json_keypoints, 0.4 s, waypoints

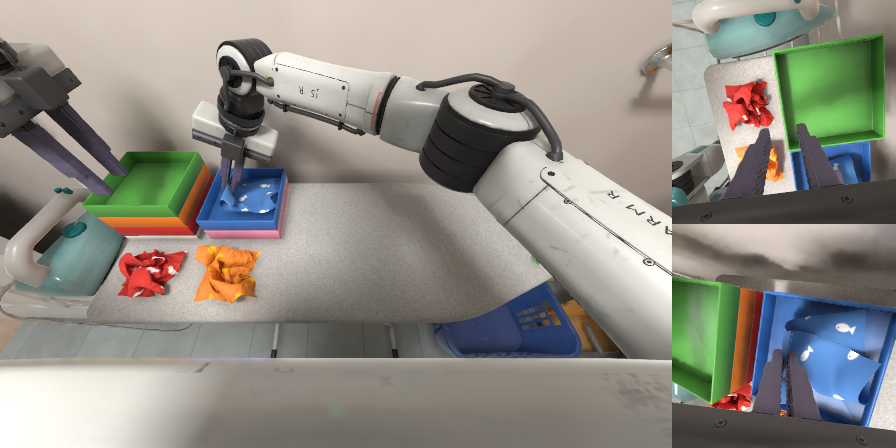R 503 238 983, 3 45 -89, 1 -89 -45, 6. L 419 379 1081, 0 1 -100, 100 0 0, 35. Base. Head 0 55. Camera 142 0 1343, 57 0 -82, 0 -100 0
{"right": {"points": [498.8, 183.5, 1090.3, 502.6, 249.6, 989.3, 503.0, 226.0, 977.3]}, "left": {"points": [419.1, 378.8, 1200.5, 446.2, 379.4, 1080.5, 391.4, 379.4, 1080.6]}, "base": [0.0, 0.0, 0.000], "head": [0.001, 0.959]}

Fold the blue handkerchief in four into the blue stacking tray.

{"right": {"points": [497.4, 182.9, 1104.7, 501.2, 247.6, 1002.9, 501.6, 224.0, 991.3]}, "left": {"points": [419.1, 378.9, 1200.5, 446.2, 379.5, 1080.4, 391.4, 379.5, 1080.6]}, "base": [-0.1, 0.1, 0.000], "head": [-0.001, 0.958]}
